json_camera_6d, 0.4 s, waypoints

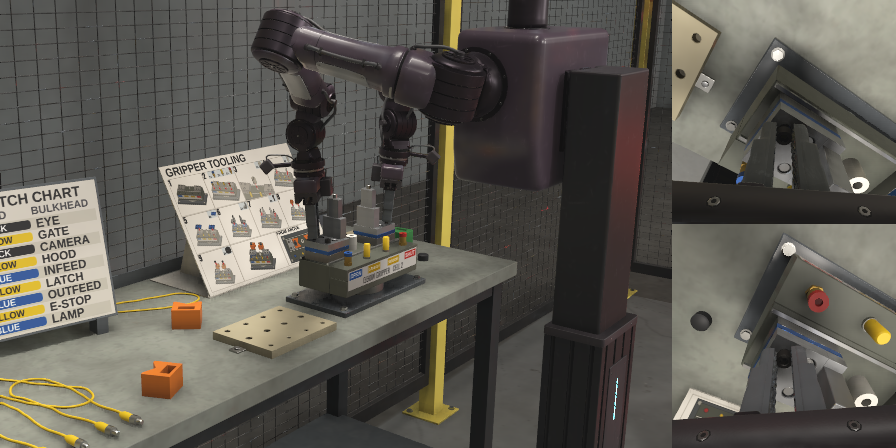R 115 -20 2109, -10 96 26, -8 25 -96, 12. L -47 16 1969, 7 97 24, 15 -25 96, 12. Base. Camera 657, 1 -97 -25
{"right": {"position": [0.115, -0.020, 2.109], "rotation": [0.992, 0.114, -0.057, -0.084, 0.254, -0.964], "gripper": 0.012}, "left": {"position": [-0.047, 0.016, 1.969], "rotation": [-0.986, 0.033, 0.166, 0.153, -0.248, 0.957], "gripper": 0.012}, "base": [0.000, 0.000, 0.000]}

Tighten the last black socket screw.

{"right": {"position": [0.114, -0.019, 2.111], "rotation": [0.991, 0.077, 0.108, 0.086, 0.254, -0.963], "gripper": 0.027}, "left": {"position": [-0.046, 0.017, 1.969], "rotation": [-0.997, 0.077, 0.004, -0.015, -0.251, 0.968], "gripper": 0.027}, "base": [0.000, 0.000, 0.000]}
